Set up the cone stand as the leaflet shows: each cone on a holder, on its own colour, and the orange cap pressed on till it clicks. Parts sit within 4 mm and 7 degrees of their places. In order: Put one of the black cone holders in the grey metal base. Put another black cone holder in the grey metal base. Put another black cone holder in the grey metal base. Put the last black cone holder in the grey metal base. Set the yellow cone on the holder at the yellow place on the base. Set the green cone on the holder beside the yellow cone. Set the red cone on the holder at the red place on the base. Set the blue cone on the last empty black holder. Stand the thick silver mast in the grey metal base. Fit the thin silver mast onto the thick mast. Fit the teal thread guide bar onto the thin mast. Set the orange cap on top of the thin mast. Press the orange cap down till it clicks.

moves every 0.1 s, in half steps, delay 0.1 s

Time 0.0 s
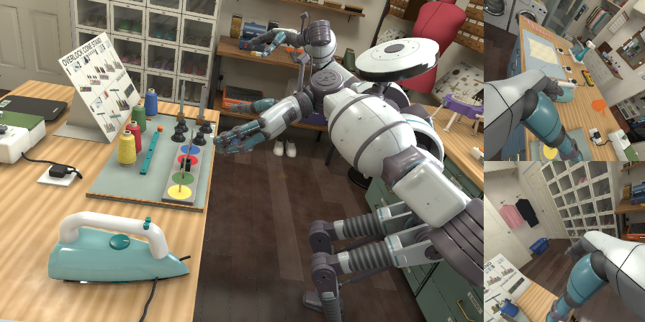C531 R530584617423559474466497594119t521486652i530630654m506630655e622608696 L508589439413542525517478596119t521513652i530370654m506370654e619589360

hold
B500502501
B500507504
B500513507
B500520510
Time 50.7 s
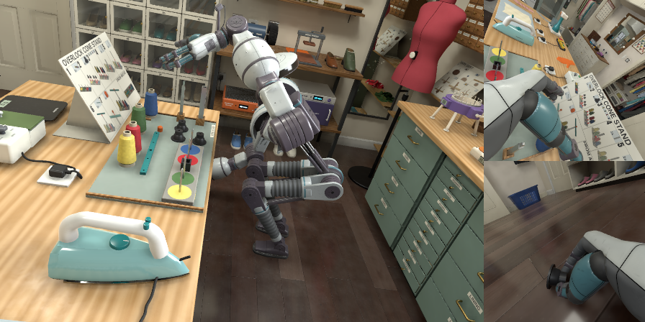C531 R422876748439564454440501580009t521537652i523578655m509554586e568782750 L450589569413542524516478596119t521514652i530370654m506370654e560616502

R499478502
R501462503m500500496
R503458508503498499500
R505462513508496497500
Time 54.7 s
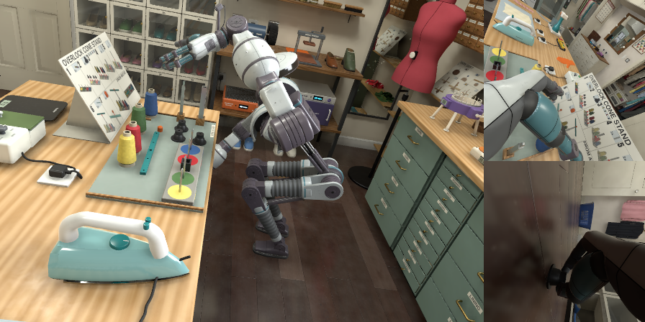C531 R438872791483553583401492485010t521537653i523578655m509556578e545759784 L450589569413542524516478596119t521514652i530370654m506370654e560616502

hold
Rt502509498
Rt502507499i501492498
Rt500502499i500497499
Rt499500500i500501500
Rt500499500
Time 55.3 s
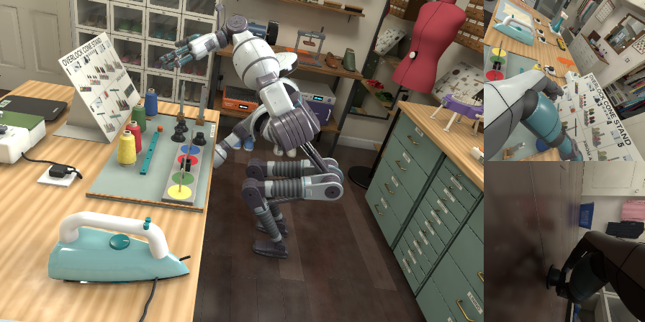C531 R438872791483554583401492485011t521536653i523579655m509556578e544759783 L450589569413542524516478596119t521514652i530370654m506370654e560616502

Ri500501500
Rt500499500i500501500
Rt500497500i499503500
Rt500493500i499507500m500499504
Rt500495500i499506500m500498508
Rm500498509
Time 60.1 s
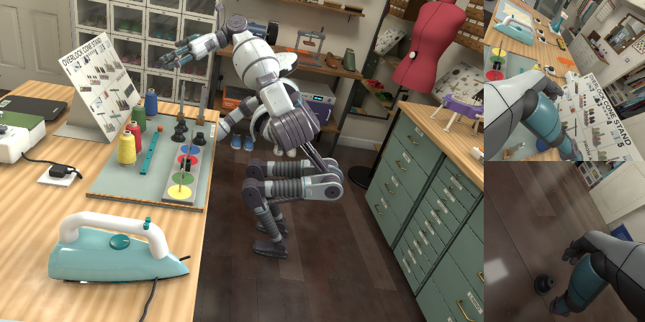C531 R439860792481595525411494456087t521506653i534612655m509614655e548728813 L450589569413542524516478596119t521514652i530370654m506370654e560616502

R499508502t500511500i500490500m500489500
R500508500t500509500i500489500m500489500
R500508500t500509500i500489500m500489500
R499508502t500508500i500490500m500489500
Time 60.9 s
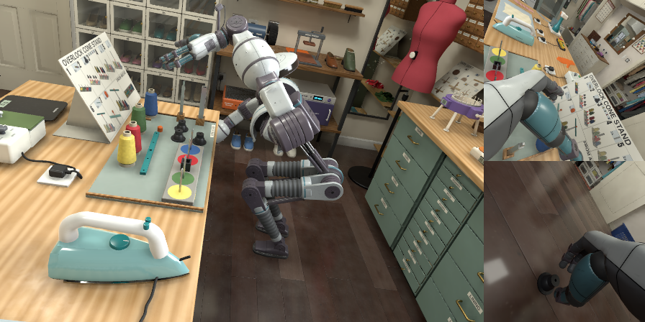C531 R439863792481595525411494456043t521527653i534590655m509590655e548731811 L450589569413542524516478596119t521514652i530370654m506370654e560616502

R500508500t500501500i500499500m500499500
R500508500t500503500i500499500m500498500
R500508500t500500501i500501500m500501500
R500508500i500501500
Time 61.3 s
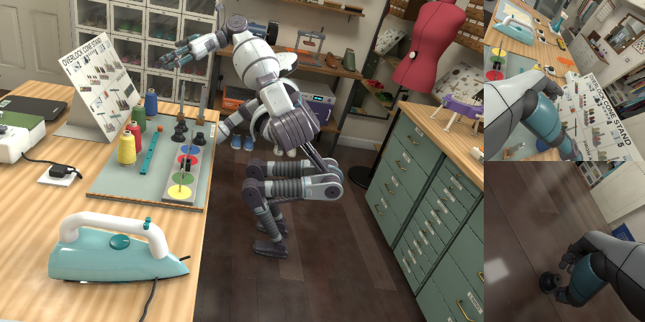C531 R439865792481595525411494456040t521528653i534587655m509588654e548733810 L450589569413542524516478596119t521514652i530370654m506370654e560616502

R500508500t500499500
R500508500
R500508500
R500510500
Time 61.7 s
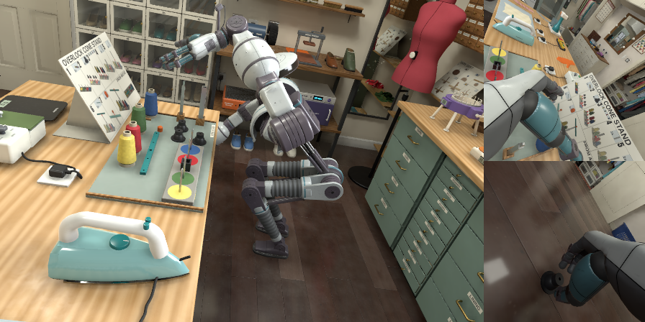C531 R439867792481595525411494456040t521528653i534588655m509589654e548734809 L450589569413542524516478596119t521514652i530370654m506370654e560616502

R500510500
R498508499t500503500i500498500m500499500
R498506499t500506500i500495500m500496500
R500508500i500495500
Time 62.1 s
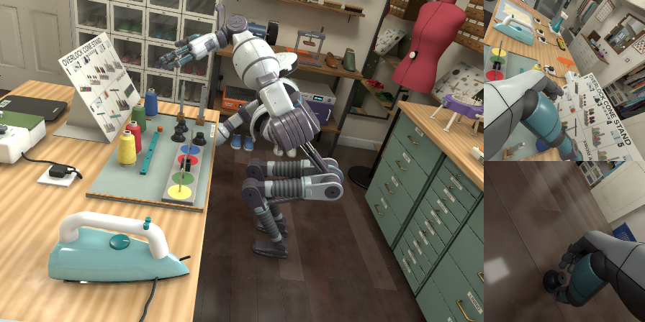C531 R439869792481595525411494456040t521528653i534588655m509589654e548736808 L450589569413542524516478596119t521514652i530370654m506370654e560616502

R502508501t500505500i500495500m500496500
R502508501t500504500i500495500m500496500
R500504500t500504500i500495500m500496500
Rt500504500i500495500m500496500
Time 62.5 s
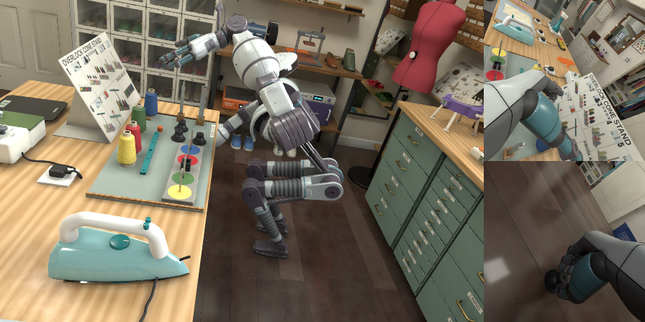C531 R439870792481595525411494456027t522535653i534581655m509583654e548737807 L450589569413542524516478596119t521514652i530370654m506370654e560616502

Rt500504500i500495500m500496500
Rt500500499i500499500m500496501
Rm500496500
Rt500503499i500497499m500500499
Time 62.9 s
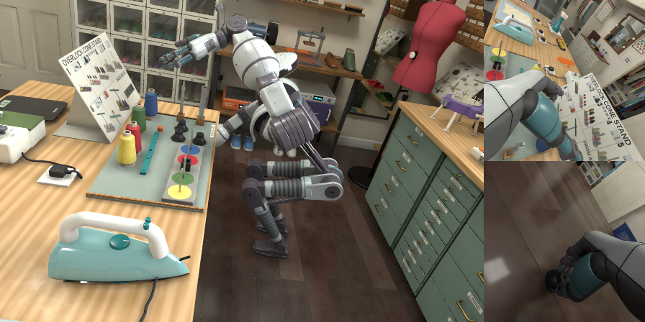C531 R439870792481595525411494456021t521536654i534577655m509579655e548738807 L450589569413542524516478596119t521514652i530370654m506370654e560616502

Rt501510498i499494498m500499498
Rt501516497i499492498m500496498
R500498500
R500480500t502513497
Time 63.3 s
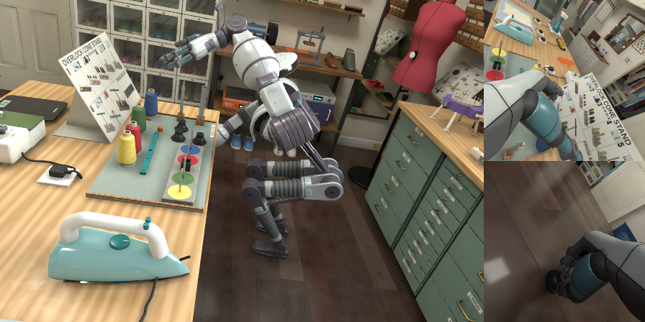C531 R439870792481595525411494456019t521538653i534576655m509578654e548738807 L450589569413542524516478596119t521514652i530370654m506370654e560616502

R500458500m500494498
R500442500i498492498
R501434498t502513497
R503426493
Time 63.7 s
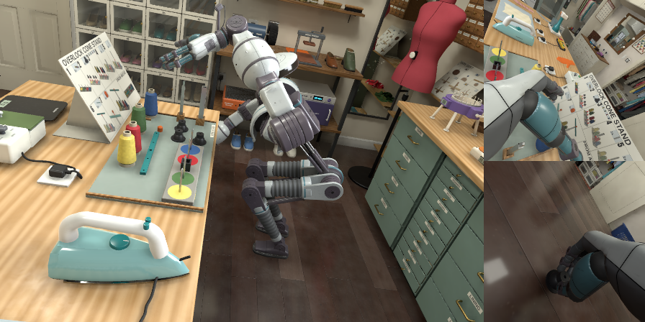C531 R439863792481595525411494456018t521539653i534577655m509578654e548731811 L450589569413542524516478596119t521514652i530370654m506370654e560616502

R504420486t503514496i498491497e500430539
R506410476500498500500t503516496i498490497m499493498e500424539
R509400471t503517495
R510394467498498499500
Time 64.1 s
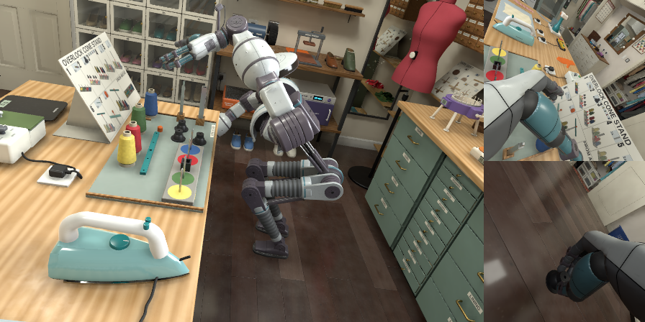C531 R440846789481595525411494455018t521539653i534576655m509578654e549718819 L450589569413542524516478596119t521514652i530370654m506370654e560616502

R511394465
R511396465498498499500m500494497
R509396465e514434524
R508396467501498498500e511434520
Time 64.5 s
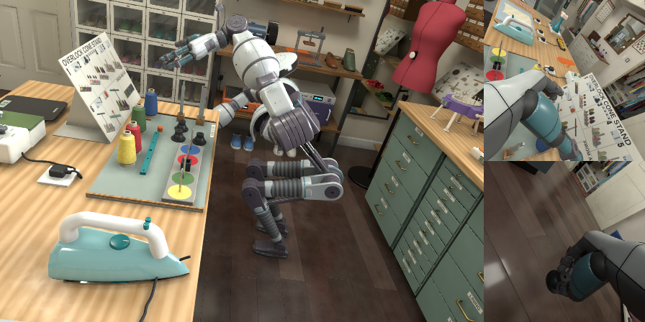C531 R442824782480595525411493454017t521539653i534577655m508577654e553703826 L450589569413542524516478596119t521514652i530370654m506370654e560616502

R508394467501496498500
R508394467
R508396467
R508394467
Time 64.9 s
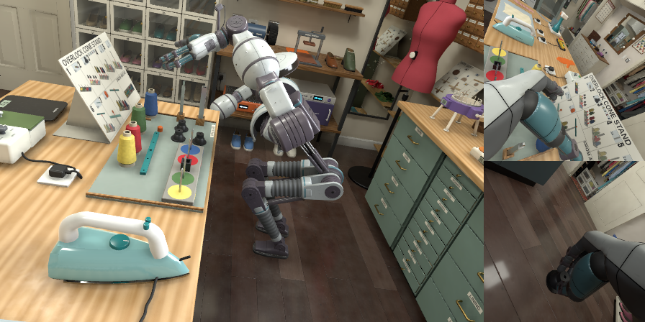C531 R444802775480595525412494453017t521539653i534576655m508577654e557691830 L450589569413542524516478596119t521514652i530370654m506370654e560616502

R510394467500498500500
R510394467e519456511
R509396469
R511394470498498499500
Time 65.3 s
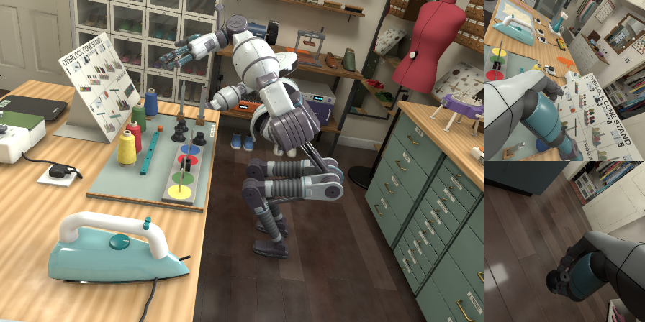C531 R447779767480595524413494452017t521539653i534577655m508577654e562682832 L450589569413542524516478596119t521514652i530370654m506370654e560616502

R513396471
R511394470500498500500
R511394470
R513394471501498498500t504517495i498489496
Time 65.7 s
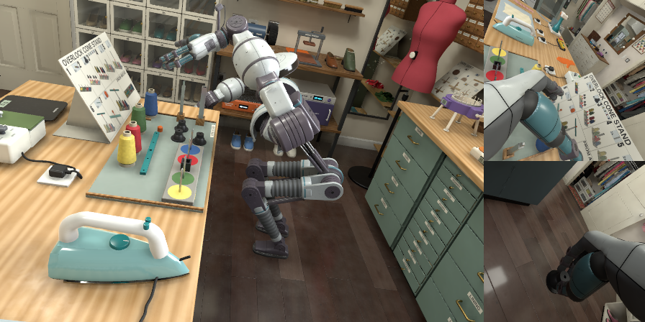C531 R449757761479595524413493451017t521539653i534577655m508577654e566676834 L450589569413542524516478596119t521514652i530370654m506370654e560616502

R512394473
R512394473500498500500e500472500
R512394473500498500500
R514394473
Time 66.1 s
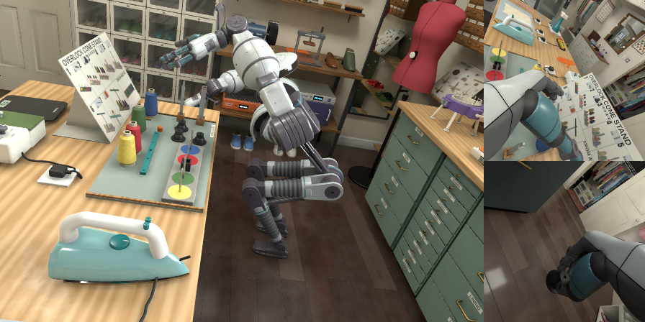C531 R452735755479595524414494450017t521539653i534576655m508577653e568671834 L450589569413542524516478596119t521514652i530370654m506370654e560616502

R515394472
R514394473500498500500
R514392473
R515392476e481470498
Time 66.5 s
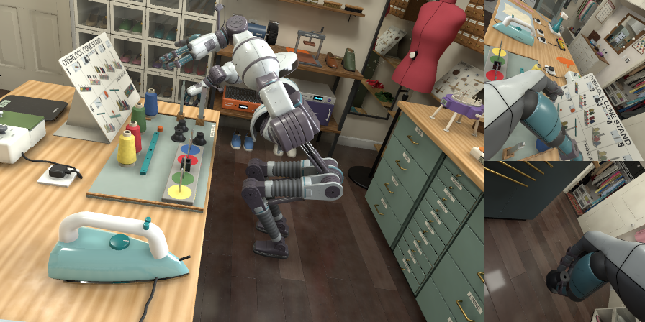C531 R455712749479595523414493449017t521539653i534576655m508577653e566667834 L450589569413542524516478596119t521514652i530370654m506370654e560616502

R515394476e476466496
R513394475501498498500
R514394473
R515392476500498500500
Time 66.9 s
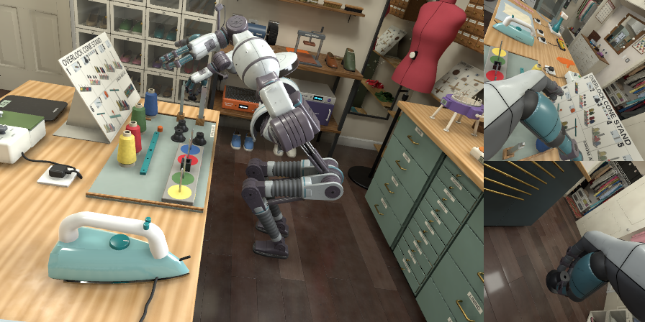C531 R459690744479595523415494448017t521539653i534576655m508577653e562661833 L451589569413542524516478596119t521514652i530370654m506370654e560616502

R515392476
R515396476e453474488
R513400475501498498500e443480485
R510412478e447480485
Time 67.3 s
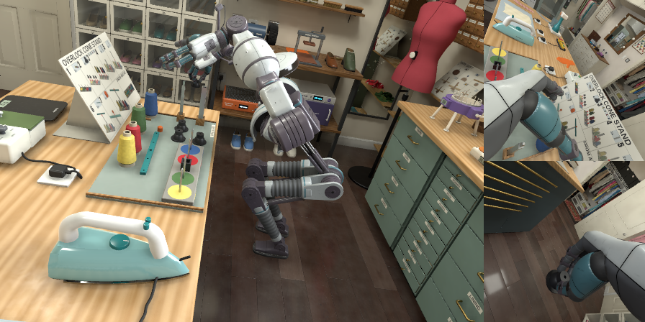C531 R462667739478595523416493447017t521539653i534576655m508577653e554654831 L451589569413542524516478596119t521514652i530370654m506370654e560616502

R508428482e457480488
R508448488500500500500t503517495m500495499e470484489
R503466493e481490494
R502486496e486500496
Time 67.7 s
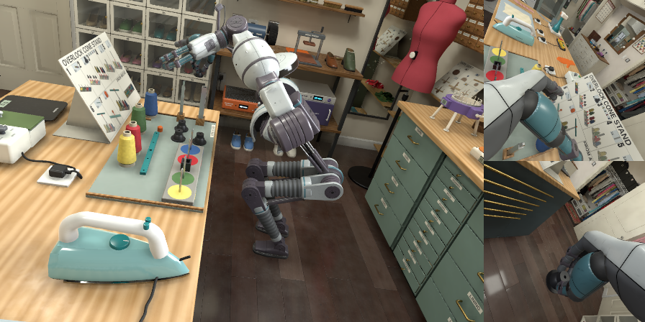C531 R465651735478595523416494446017t521539653i534576655m508577654e545650828 L450589569413542524516478596119t521514652i530370654m506370654e560616502

Re494504499
hold
R500498500
hold
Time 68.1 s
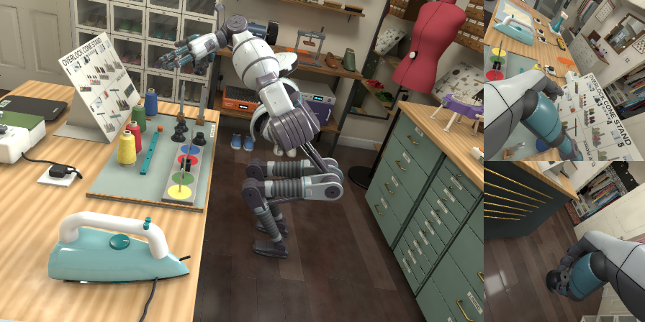C531 R465650734478595523416494446017t521539653i534576655m508577654e543650828 L450589569413542524516478596119t521514652i530370654m506370654e560616502

R500496500
R500494500e490506498
R500490500e485510495 L500502500e499496497
R500486500e485506495 Le500492496
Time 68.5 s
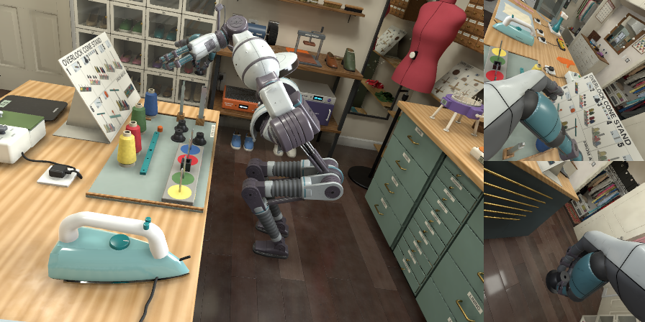C531 R465649734478595523416494446017t521539653i534576655m508577654e542651827 L450589569413542524516478596119t521514652i530370654m506370654e560616502

R500480500e489498495 Le501490494
R500478500e489494495 L500502500e501490494
R500474500e492488494 Le501488494
R500470500e492484494 Le501486492
